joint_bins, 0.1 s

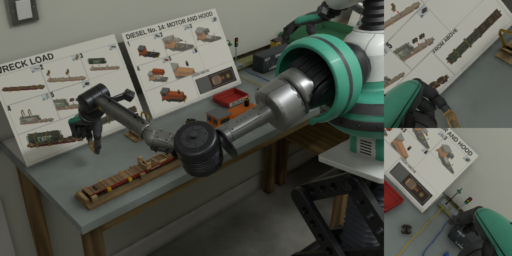R joints 33 63 -10 129 59 -77 26, 488 -245 186, 13 4 -99, 95 27 13, 96, tips 15 -12 123, 21 106 124, 4 106 125, -13 107 122, -28 104 102. L joints 27 67 -7 77 76 -61 -18, 539 543 64, 0 1 -100, -99 11 0, 24, tips 15 -20 124, 15 -73 125, 6 -43 65, -10 -41 58, -21 -40 52. Torso joints 218. Base. Camera -578 1026 786, 70 -52 -50, -61 -79 -2

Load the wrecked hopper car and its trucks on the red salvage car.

128 128 128 128 128 128 128 255 128 128 128 128 128 128 128 128 128 128 128 128 128 128 128 95 125 163 136 127 126 127 24 128 128 128 128 128 128 128 128 128 128 128 128 128 128 128 128 128 128 128
